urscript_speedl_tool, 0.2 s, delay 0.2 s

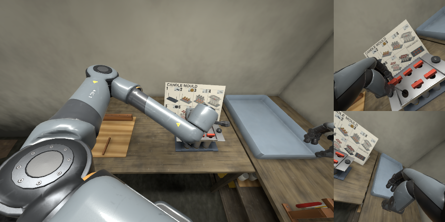R 499 346 181, 0 100 -2, 33 1 94, 34, tips 17 22 123, 26 72 125, 6 72 124, -13 40 66. L 131 443 352, 0 100 7, -1 7 -100, 7, tips 17 -35 123, 25 -59 125, 6 -58 125, -13 -42 57. Base. Head 27 45. Camera 682, 0 70 71, 100 0 0

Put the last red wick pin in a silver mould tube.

speedl(in_tool([0.000, 0.000, 0.000, 0.00, 0.00, 0.00]), a=5) # right
rq_move(164) # right
set_thumb([0.000, 0.000, 0.000]) # right
set_index([0.000, 0.000, 0.000]) # right
set_middle([0.000, 0.000, 0.000]) # right
set_ring([0.000, 0.000, 0.000]) # right
speedl(in_tool([0.001, 0.008, 0.129, -0.02, -0.01, 0.00]), a=5) # left
rq_move(255) # left
set_thumb([0.000, 0.000, 0.000]) # left
set_index([0.000, 0.000, 0.000]) # left
set_middle([0.000, 0.000, 0.000]) # left
set_ring([0.000, 0.000, 0.000]) # left
set_base([0.000, 0.000, 0.00])
set_head([0.00, 0.00])
